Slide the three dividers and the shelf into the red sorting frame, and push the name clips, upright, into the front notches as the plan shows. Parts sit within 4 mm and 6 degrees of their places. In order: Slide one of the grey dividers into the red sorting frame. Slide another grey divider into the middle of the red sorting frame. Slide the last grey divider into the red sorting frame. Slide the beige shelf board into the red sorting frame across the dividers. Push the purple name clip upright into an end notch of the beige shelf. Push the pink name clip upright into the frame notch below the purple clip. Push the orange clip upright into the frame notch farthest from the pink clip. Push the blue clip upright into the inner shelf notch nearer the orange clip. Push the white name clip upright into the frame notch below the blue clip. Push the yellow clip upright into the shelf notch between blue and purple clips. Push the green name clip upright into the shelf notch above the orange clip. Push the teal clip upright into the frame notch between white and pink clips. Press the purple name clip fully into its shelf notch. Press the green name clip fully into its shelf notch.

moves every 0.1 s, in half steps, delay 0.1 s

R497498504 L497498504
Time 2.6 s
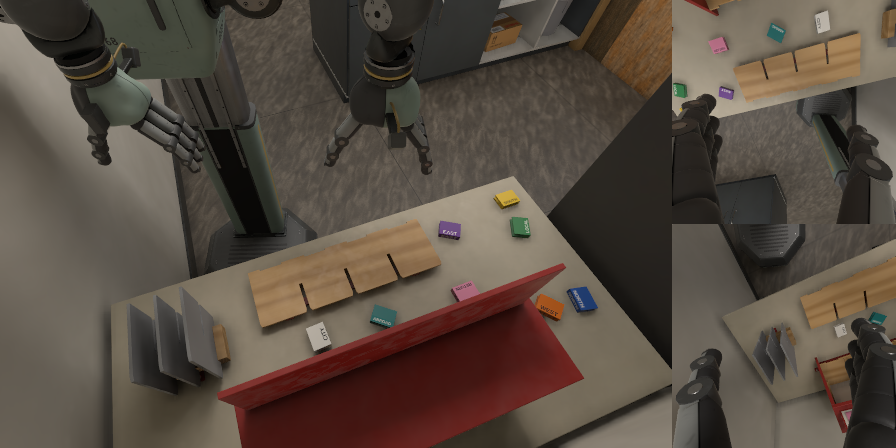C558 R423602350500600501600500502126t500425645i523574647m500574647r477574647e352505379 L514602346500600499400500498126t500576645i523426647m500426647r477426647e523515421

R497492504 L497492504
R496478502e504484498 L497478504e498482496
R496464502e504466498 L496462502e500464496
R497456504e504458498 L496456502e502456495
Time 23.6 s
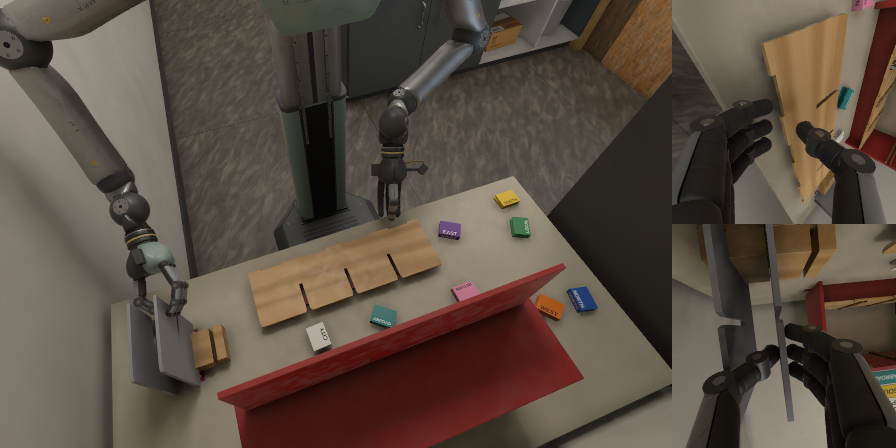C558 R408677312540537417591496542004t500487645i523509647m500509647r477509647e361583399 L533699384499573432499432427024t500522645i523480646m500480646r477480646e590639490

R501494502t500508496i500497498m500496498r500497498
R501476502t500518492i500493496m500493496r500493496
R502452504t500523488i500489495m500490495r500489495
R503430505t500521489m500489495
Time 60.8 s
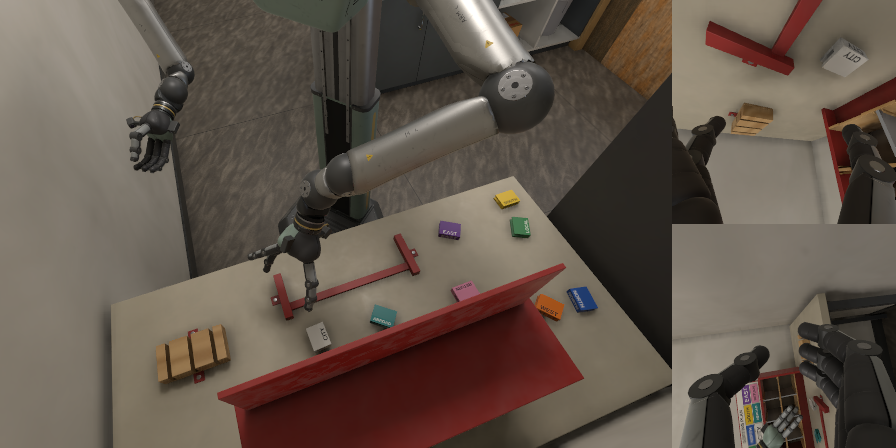C558 R369669409480517404503598517030t500476644i523523646m500523647r477523647e354602517 L474681327467583454564484425115t500568645i523398629m500436647r477397629e566583359

L590512539510558460500t500491500m500510500e537460509
L591512541512562464500t500493499m500511500
L591512541514564467500t500494499m500511500
L590512539516564471500t500494499m500510500
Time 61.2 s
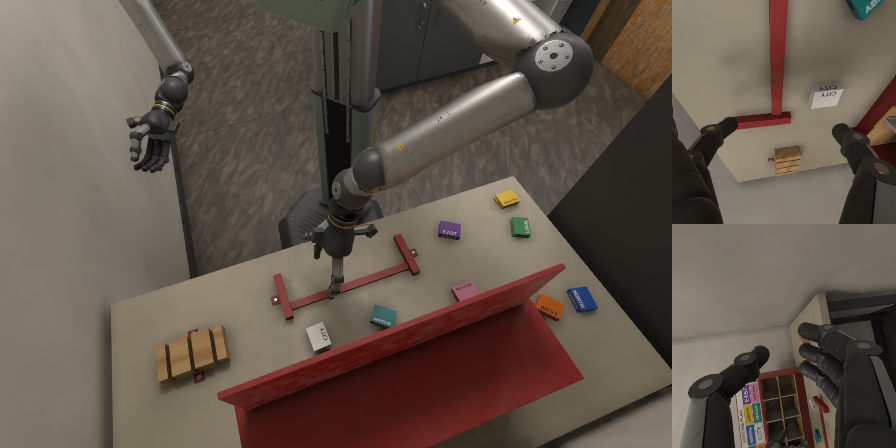C558 R369669409480517404503598517030t500476644i523523646m500523647r477523647e354602517 L491684334474592472525478406095t500559645i523398629m500447647r477397629e573577361

L593514540517566472500t500493500m500505500
L592512538518566479500t500492500m500504500
L592514538520568482500m500501500
L590514539520568487500t500497501i500501502m500511500r500501501
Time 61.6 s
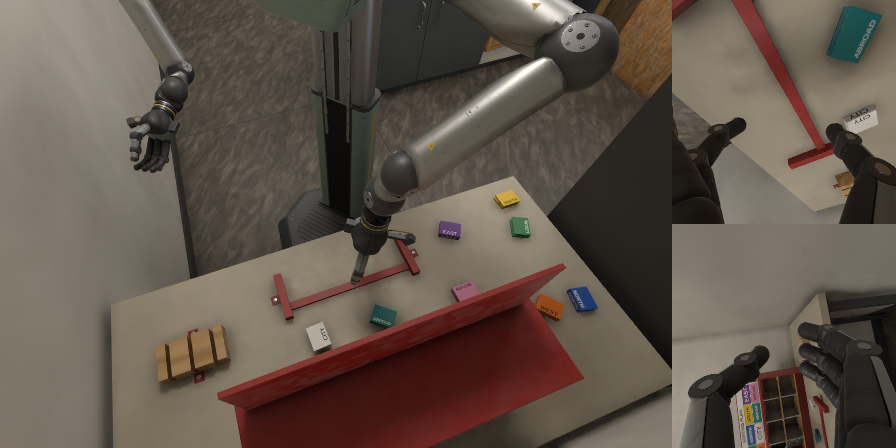C558 R369669409480517404503598517030t500476644i523523646m500523647r477523647e354602517 L512687343484599495473491404081t500552645i523398629m500454647r477397629e581573366

L590514539522568490500t500502500i500499500m500501500r500501500
L591514541525568495500t500499500
L590514539527566499500t500498500m500497500r500499499e499498498
L590514539528568501500t500495500m500498500r500498498e492498493
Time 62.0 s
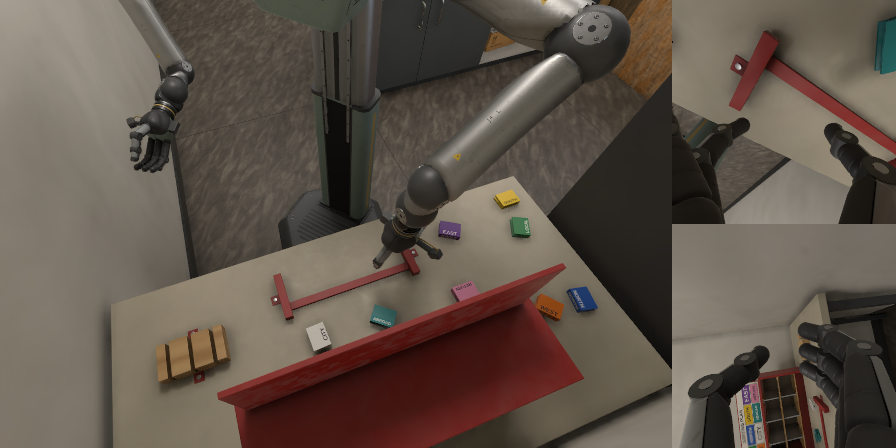C558 R370669409480517404503598517030t500476644i523523646m500523647r477523647e354602517 L532690352493598518429508430077t500551645i523397629m500456647r477401632e585572369

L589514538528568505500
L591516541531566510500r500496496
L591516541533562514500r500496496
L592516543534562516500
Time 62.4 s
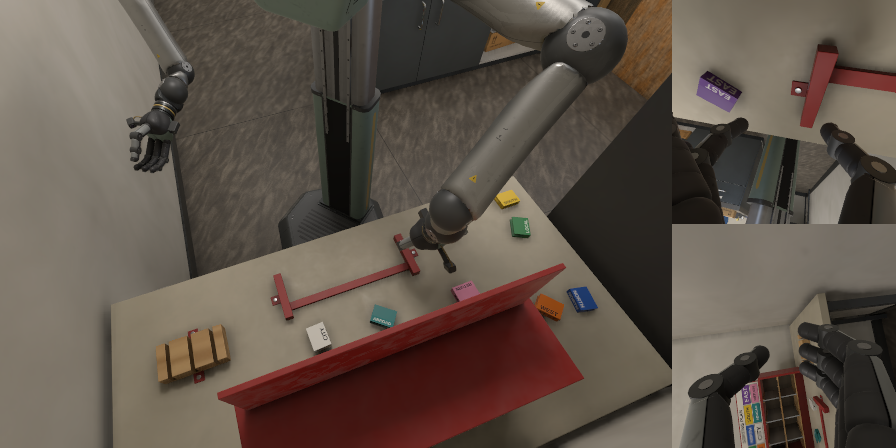C558 R370669408480517404503598517030t500476644i523523646m500523647r477523647e354602517 L554694362504590544403514481074t500547645i523397629m500456647r477401632e583574367

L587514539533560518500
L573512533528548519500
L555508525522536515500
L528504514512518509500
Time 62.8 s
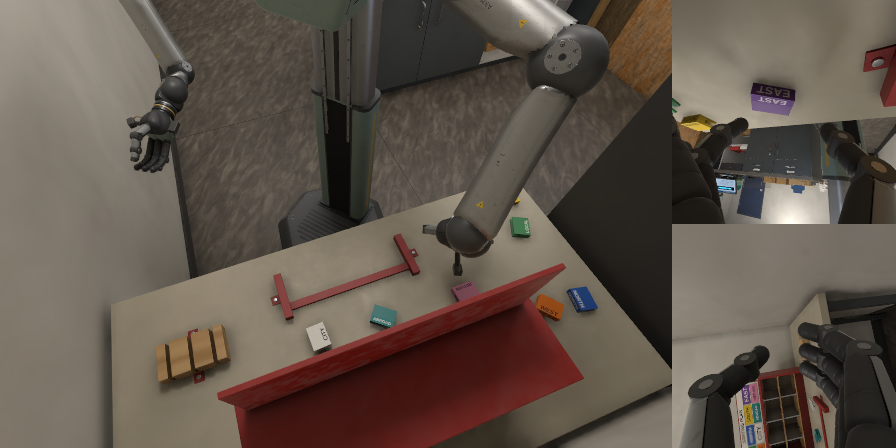C558 R370669408480517404503598517030t500476644i523523646m500523647r477523647e354602517 L570697369512580559402501519074t500547645i523397629m500456647r477401632e578578365

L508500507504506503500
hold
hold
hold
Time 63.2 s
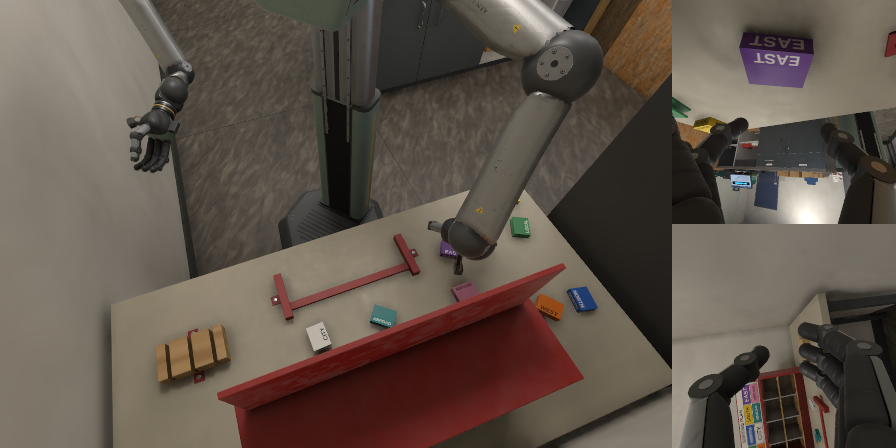C558 R370669409480517404503598517030t500476644i523523646m500523647r477523647e354602517 L572697369513579560402500521074t500547645i523397629m500456647r477401632e578578364

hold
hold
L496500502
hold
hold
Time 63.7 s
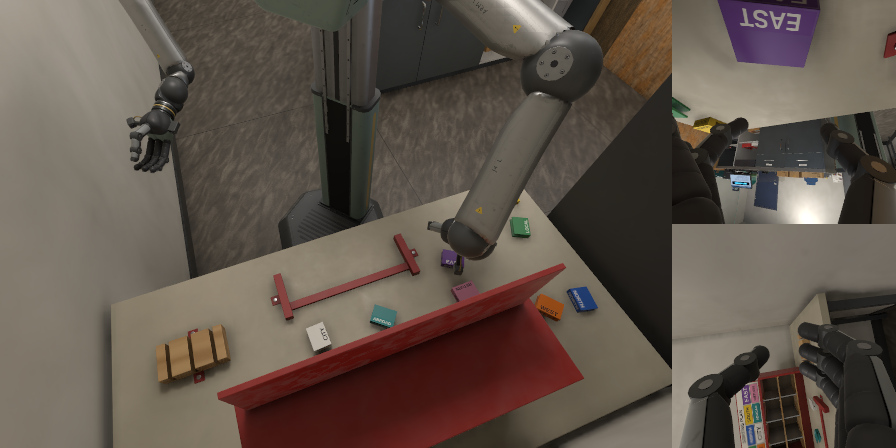C558 R370669409480517404503598517030t500476644i523523646m500523647r477523647e354602517 L571697369513579560402500521074t500547645i523397629m500456647r477401632e577578364

hold
L501498497491488487500t500498500m500503500r500497497
L500496491479474475500t500496500m500505500
L499496487468460467500
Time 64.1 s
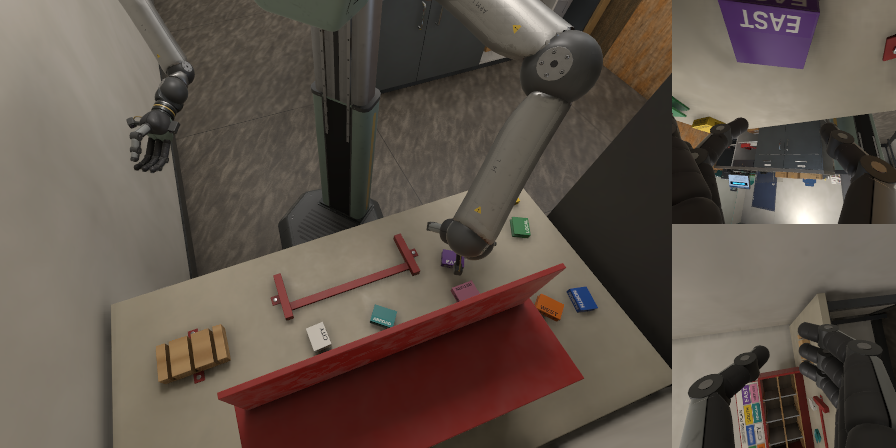C558 R370669408480517404503598517030t500476644i523523646m500523647r477523647e354602517 L571697369514580558402504518073t500547645i523397629m500456647r477401632e578578364

L498496485461452462500t500497500m500504500r500496496
L498496483458446461500t500496500
L498496480457444464500i500501501m500505499r500496496
L498498480455442468500t500490499i500505504m500516498r500498499
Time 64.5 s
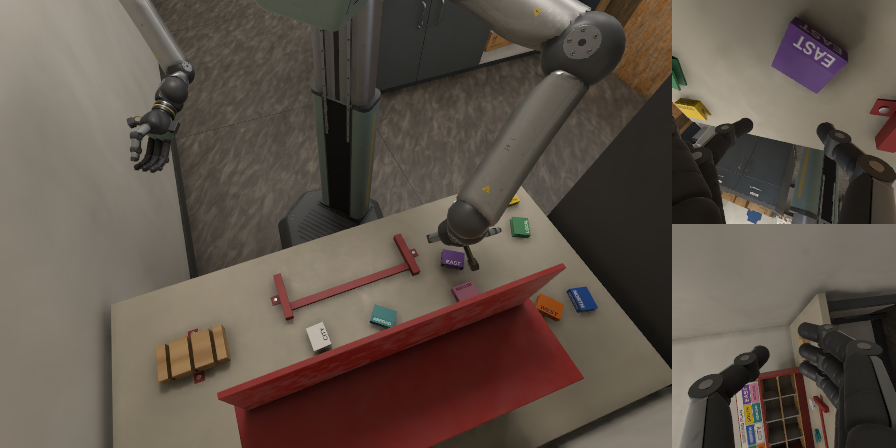C558 R370669409480517404503598517030t500476644i523523646m500523647r477523647e354602517 L571697365519589541407530480065t500543645i523397629m500461647r477402633e586574370

L497498481452442471500t500498499i500501500m500499500r500496496
L498498483452442476500i500499499m500496501
L499498482452440479500m500492501
L499496482452440483500t500502500
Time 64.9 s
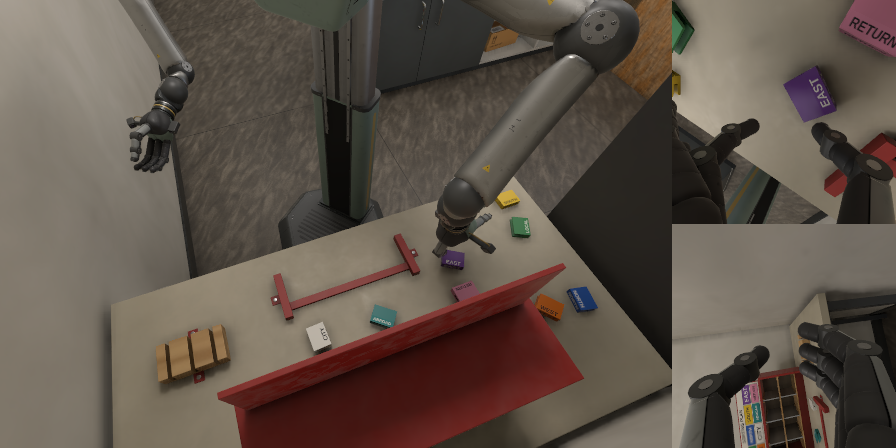C558 R370669408480517404503598517030t500476644i523523646m500523647r477523647e354602517 L570697360526595518433531432056t500539645i523399630m500465646r477399631e591573374

L498498483451442486500
L499498487458452491500
L499498489469464497500
L500498496481480499500
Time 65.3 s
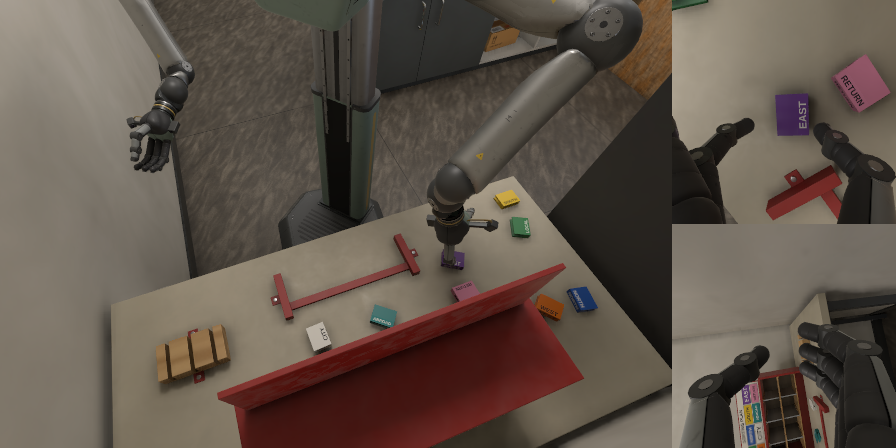C558 R370669409480517404503598517030t500476644i523523646m500523647r477523647e354602517 L570697355532595497470508405061t500540645i523397629m500462647r477398629e593573376

L500500500493494499500
hold
hold
L504514503t500498500m500502500
